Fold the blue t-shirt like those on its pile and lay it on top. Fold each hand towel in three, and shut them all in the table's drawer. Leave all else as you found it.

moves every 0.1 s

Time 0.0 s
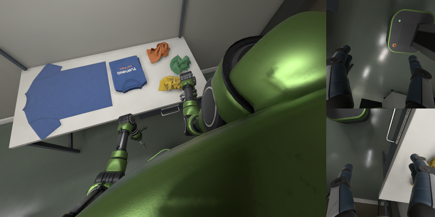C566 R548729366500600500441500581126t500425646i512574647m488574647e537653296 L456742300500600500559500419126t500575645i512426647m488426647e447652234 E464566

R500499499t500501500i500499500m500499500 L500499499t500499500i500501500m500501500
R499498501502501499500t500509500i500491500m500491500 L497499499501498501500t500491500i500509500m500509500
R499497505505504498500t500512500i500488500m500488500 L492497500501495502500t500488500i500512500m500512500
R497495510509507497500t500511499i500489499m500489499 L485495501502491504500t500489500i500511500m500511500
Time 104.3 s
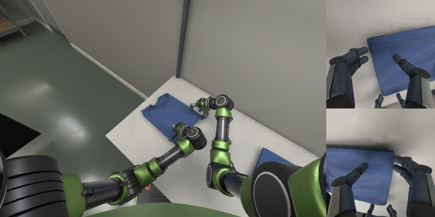C558 R555693363486598510579517441056t500463646i512536646m488535647e558655264 L521693324491598515447483583056t500537645i512464647m488464647e462655257 E500557

R500517498501502500500 L500517499500497500500
R500515498501502499500 L500516498500497500500
R500513497500502499500 L500513498
R500510498 L500510499
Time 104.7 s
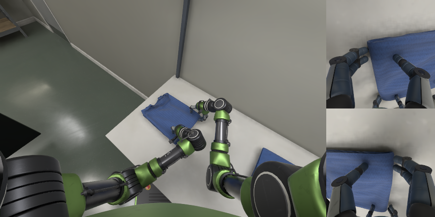C558 R556698363486598511578517440056t500463646i512536646m488535647e558656262 L521699324490598514444482581056t500537645i512464647m488464647e463654257 E500557

R499508498500501500500 L500507499500499500500
hold
hold
hold
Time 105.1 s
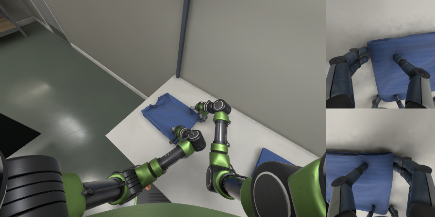C558 R556701363486598511577517439056t500463646i512536646m488535647e558656262 L521700324490598514443483580056t500537645i512464647m488464647e463654257 E500557

hold
R498500500t500505500i500495500m500495500 L498501500t500495500i500505500m500505500
R497500501 L497501501
R497501502t500505500i500495500m500495500 L497501502i500505500m500505500
R497501502t500505500i500495500m500495500 L497501503t500495500i500505500m500505500
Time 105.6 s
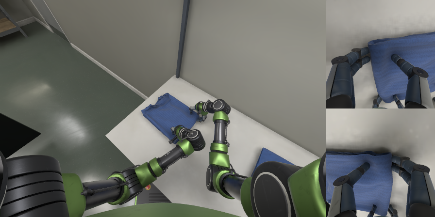C558 R555701363486599511577517439047t500467646i512532647m488531647e558656262 L520701325490598514443483580047t500532645i512468647m488469647e463654258 E500557

R496500502t500505500i500495500m500495500 L497501503i500505500m500505500
R496500502t500505500i500495500m500495500 L497501503t500496500i500505500m500505500
R496500502t500505500i500495500m500495500 L497500503t500496500i500505500m500505500
R496500502t500506500i500495500m500495500 L497500503t500496500i500505500m500505500
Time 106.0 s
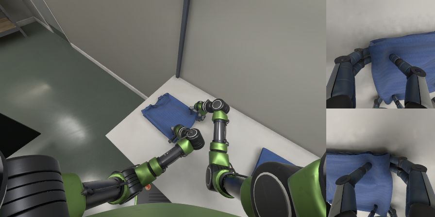C558 R554701364486598511577517439038t500472646i512527647m488526647e558655263 L520701326490598514443483580036t500527645i512474646m488475646e463654258 E500557

R496500501t500506500i500495500m500495500 L497500502t500496500i500505500m500505500
R496500501t500506500i500495500m500495500 L497500502t500496500i500505500m500505500
R496500501t500506500i500495500m500495500 L497500502t500496500i500505500m500505500
R496500502t500506500i500495500m500494500 L497500503t500496500i500505500m500505500
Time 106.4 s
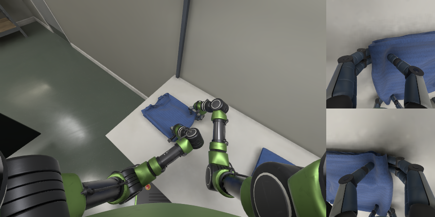C558 R553701365486598511577517439027t500477646i512522647m488521647e558655264 L519701327490598514443482580027t500523645i512479647m488480647e463654258 E500557

R496500502t500507500i500495500m500494500 L497500503t500496500i500505500m500505500
R497500502t500507500i500494500m500494500 L497500503t500496500i500505500m500505500
R497500501t500505499m500493499 L497500502t500496500i500506500m500506500
R497500501t500502499i500494499m500493499 L496500502t500496501i500506500m500506500
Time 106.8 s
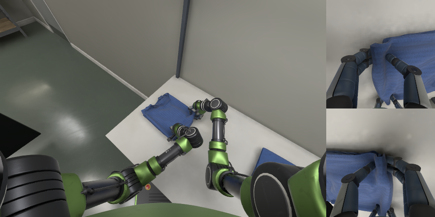C558 R552701366486598511577517439019t500481647i512518647m488517647e557655264 L518701328489598514443482580018t500519645i512484647m488484647e462654258 E500557

R496500502i500493499m500493499 L496500502t500496500i500506499m500506499
R496500502m500493499 L496500503t500495500i500507499m500507499
R496500502i500494499m500493499 L497500503t500494499m500507499
R497500502i500494500m500493499 L497500503t500494500i500506500
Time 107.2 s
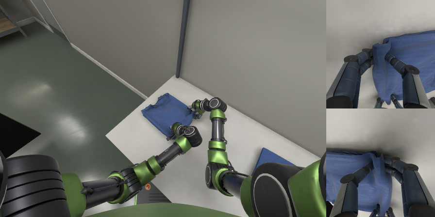C558 R551701367486598511577517439017t500480646i512513647m488514648e557655265 L517701329489598514443482580011t500516646i512488647m488489647e462655258 E500557

R497500502i500494500m500493499 Lt500499499i500507499m500506499
R498500501i500494499m500492499 Lt500500499i500508499m500507499
Ri500492499m500497499 Li500508499
Li500508499m500507499
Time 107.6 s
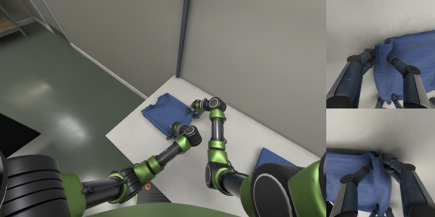C558 R551701367486598511577517439015t500479647i512510648m488512648e557655265 L517701330489598514443482580010t500519646i512491648m488492647e462654259 E500557

Rt500503499i500492499 Lt500498499i500508498m500507499
Ri500492499 Li500506498m500505499
Rt500508497i500493497m500493497 Lt500486495i500512494m500510495
Rt500519492i500486492m500485493 Lt500475489i500519490m500517490
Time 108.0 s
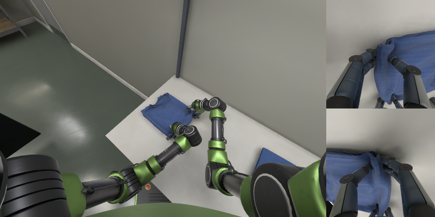C558 R551701367486598511577517439012t500479646i512506648m488511647e557655265 L517701330489598514443482580007t500519646i512495647m488496647e462654259 E500557

Rt500529486i500478487m500478489 Lt500468484i500524486m500523487
Rt500531484i500476486m500477488 Lt500470484
Rt500529485i500477487m500479489 Lm500521488
hold
Rm500480490 Lt500471485
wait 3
R498497501 L498497500
R496493502 L496493502
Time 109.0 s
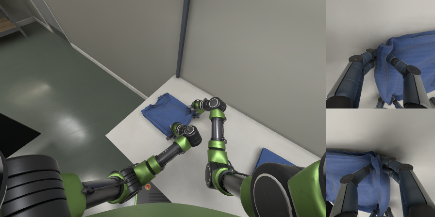C558 R550701367486598511577517439007t500482644i512506647m488507645e557655265 L517701330489598514443482580005t500518645i512495647m488497646e462655258 E500557

R494487504 L494488504
R492482506 L492483505
R490477508t500528486 L490477507
R488473510 L488473508
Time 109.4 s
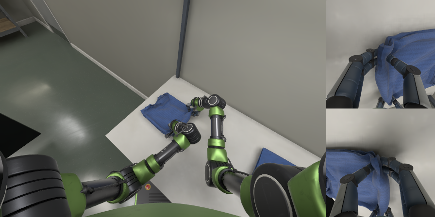C558 R548696369487599511577517439007t500482644i512506647m488507645e557655267 L515696331490598514443483580004t500518645i512495647m488497646e461655259 E500557

R486470511 L486471510
R484470512 L484471511
R482472513 L483472513
R481473515500500499500 L482473514499500500500
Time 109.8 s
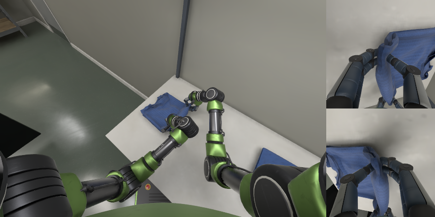C558 R543686373487599511577517439007t500482644i512506647m488507645e556653272 L510686335490599514443483580004t500518645i512495647m488497646e461654260 E500557

R481474515499500499500 L481475515499500499500
R480474516499500498500 L480475515498500499500
R480475515 L480476515
R479476516499500498500 L480476516498500500500
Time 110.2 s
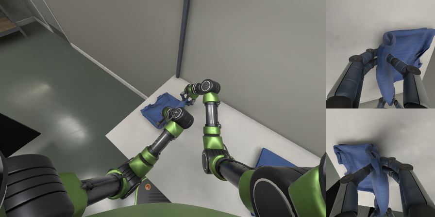C558 R538679378488599510577515439007t500482644i512506647m488507645e555650280 L505679340491599512443485581004t500518645i512495647m488497646e461654262 E500557

R479476516 L479476516
R479476516499500498500 L479476516498500499500
R480476516 L479476516
R479476516499500498500 L479476516498500499500
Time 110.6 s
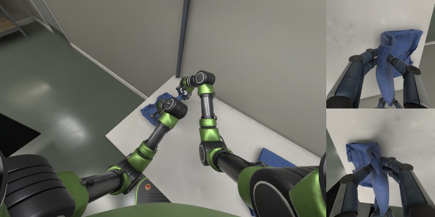C558 R530670384491599508578512438007t500482644i512506647m488507646e552647288 L497670346492599510443487581004t500518645i512495647m488497646e461653266 E500557

R479475516 L480477516
R479476515499500498500 L480477516498500499500
R482478514 L482479514
R484481512499500499500 L484481512
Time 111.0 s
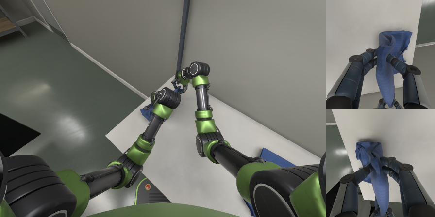C558 R524662390492599507578510438007t500483644i512506647m488507646e549642296 L491662352493599507443490581004t500518645i512495647m488497646e462652272 E500557

R488485509 L488485509499500500500
R491489506 L491489506
R495493503500500499500 L494493503
R497496501
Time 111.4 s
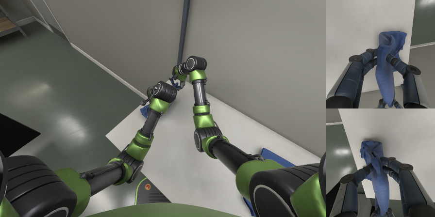C558 R520658393493600506578509438007t500483644i512506647m488507646e547639299 L487658355493600506443491581004t500517645i512495647m488497646e462650275 E500557

hold
hold
hold
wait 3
R500497499 L500498499
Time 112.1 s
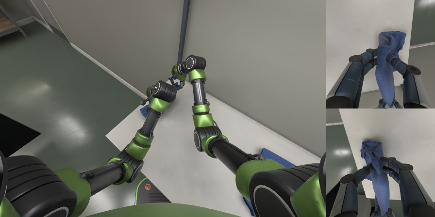C558 R520658393494600506578509438007t500483644i512506647m488507646e547639300 L487658355493600506443491581004t500517645i512495647m488497646e462650275 E500557

R500492499e500492502 L500493499e501492502
R500485499e500485502 L500486499e501485502
R500478499e500477502 L500478499e500478502
R500472498e500473502 L500472498e501474503
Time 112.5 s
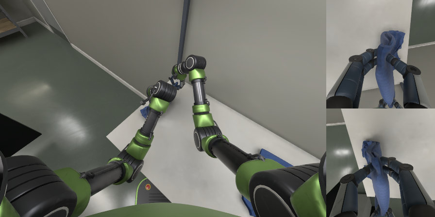C558 R520658393494600506578509438007t500483644i512506647m488507646e547639300 L487658355493600506443491581004t500517645i512495647m488497646e462650275 E500557

R500467498e500471503 L500467498e502472504
R500468499e500471503 L499468499e501472504
R500471499e500472503 L499471499e501472503
R500473499e500472502 L499473499e500473502
